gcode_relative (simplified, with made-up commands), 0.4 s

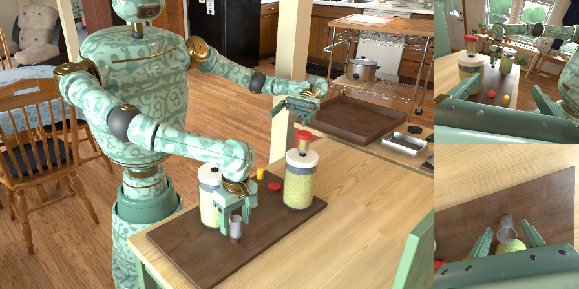R 639 -121 71, -1 1 -100, -14 -99 -1, 62. L 517 273 215, 9 -97 -21, -100 -9 0, 110. Base. Camera 1130 -659 701, -63 61 -47, 70 71 -2

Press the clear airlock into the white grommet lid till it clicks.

T1 G91 G1 X0.4 Y0.2 Z0.1 A0.0 B0.0 C0.0 S0.0
T2 G91 G1 X0.0 Y0.0 Z0.0 A0.0 B0.0 C0.0 S110.0
